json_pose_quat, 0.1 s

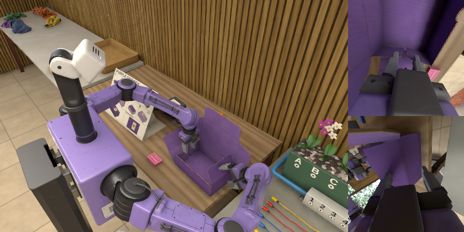R 525 -220 107, -3 70 -72, 3 -72 -70, 81. L 514 37 85, 1 0 -100, -100 -5 -1, 41. Base. Camera -69 -674 1043, 44 64 -63, 80 -59 -3
{"right": {"position": [0.525, -0.220, 0.107], "rotation": [0.375, -0.927, -0.018, 0.008], "gripper": 0.081}, "left": {"position": [0.514, 0.037, 0.085], "rotation": [0.003, -0.725, 0.689, -0.001], "gripper": 0.041}, "base": [0.000, 0.000, 0.000]}

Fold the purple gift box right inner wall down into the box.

{"right": {"position": [0.525, -0.190, 0.095], "rotation": [0.391, -0.920, -0.017, 0.011], "gripper": 0.076}, "left": {"position": [0.515, 0.038, 0.078], "rotation": [0.001, -0.725, 0.689, 0.001], "gripper": 0.042}}
